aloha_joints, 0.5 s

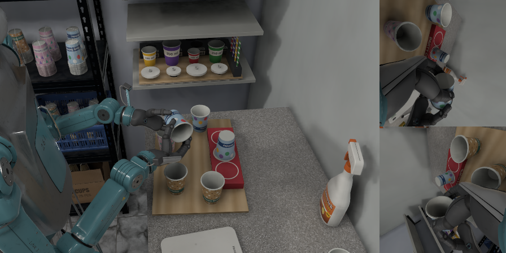R joints 6 11 -28 118 13 -35 156, 488 -20 1135, 59 69 41, 57 0 -82, 59, tips 15 9 124, 21 83 125, 4 84 125. L joints 1 4 -21 118 19 -33 144, 487 37 1132, 62 -64 45, -58 1 82, 47, tips 15 -15 124, 21 -75 125, 4 -78 125. Torso joints 437. Base. Camera 263 -729 1812, 25 70 -67, 94 -33 1
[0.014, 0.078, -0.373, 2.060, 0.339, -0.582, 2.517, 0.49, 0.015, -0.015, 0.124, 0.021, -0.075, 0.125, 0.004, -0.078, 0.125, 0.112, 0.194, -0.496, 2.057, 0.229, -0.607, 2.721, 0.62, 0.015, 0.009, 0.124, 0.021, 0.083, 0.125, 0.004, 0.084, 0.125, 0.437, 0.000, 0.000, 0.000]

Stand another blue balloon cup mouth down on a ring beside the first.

[0.018, 0.104, -0.367, 2.072, 0.352, -0.594, 2.514, 0.45, 0.015, -0.018, 0.124, 0.021, -0.075, 0.125, 0.004, -0.077, 0.125, 0.111, 0.227, -0.481, 2.069, 0.261, -0.603, 2.721, 0.92, 0.015, -0.005, 0.124, 0.021, 0.098, 0.125, 0.004, 0.098, 0.125, 0.437, 0.000, 0.000, 0.000]
